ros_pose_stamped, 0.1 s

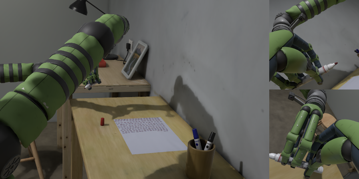R 751 15 159, -1 -5 -100, 0 100 -5, 14, tips 14 19 146, 23 46 143, 6 50 144. L 705 6 150, 13 -88 -46, -1 46 -89, 11, tips 14 -28 146, 24 -54 144, 5 -54 144. Camera -287 -732 528, 84 45 -30, 49 -87 7
right_pose: {position: {x: 0.7513, y: 0.0147, z: 0.1593}, orientation: {x: -0.001, y: -1.000, z: 0.024, w: 0.004}}
right_gripper: {position: 0.0139}
right_thumb: {thumb_x: 0.0141, thumb_y: 0.0188, thumb_z: 0.1465}
right_index: {index_x: 0.0230, index_y: 0.0459, index_z: 0.1428}
right_middle: {middle_x: 0.0062, middle_y: 0.0496, middle_z: 0.1444}
left_pose: {position: {x: 0.7054, y: 0.0058, z: 0.1505}, orientation: {x: -0.040, y: 0.854, z: -0.516, w: 0.051}}
left_gripper: {position: 0.0112}
left_thumb: {thumb_x: 0.0145, thumb_y: -0.0276, thumb_z: 0.1464}
left_index: {index_x: 0.0235, index_y: -0.0538, index_z: 0.1436}
left_middle: {middle_x: 0.0055, middle_y: -0.0539, middle_z: 0.1440}

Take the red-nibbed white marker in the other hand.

right_pose: {position: {x: 0.7513, y: 0.0150, z: 0.1594}, orientation: {x: -0.001, y: -1.000, z: 0.024, w: 0.004}}
right_gripper: {position: 0.0172}
right_thumb: {thumb_x: 0.0141, thumb_y: 0.0169, thumb_z: 0.1465}
right_index: {index_x: 0.0225, index_y: 0.0478, index_z: 0.1428}
right_middle: {middle_x: 0.0062, middle_y: 0.0520, middle_z: 0.1444}
left_pose: {position: {x: 0.7055, y: 0.0058, z: 0.1508}, orientation: {x: -0.039, y: 0.854, z: -0.516, w: 0.052}}
left_gripper: {position: 0.0001}
left_thumb: {thumb_x: 0.0167, thumb_y: -0.0566, thumb_z: 0.1437}
left_index: {index_x: 0.0202, index_y: -0.0369, index_z: 0.1356}
left_middle: {middle_x: 0.0052, middle_y: -0.0430, middle_z: 0.1390}
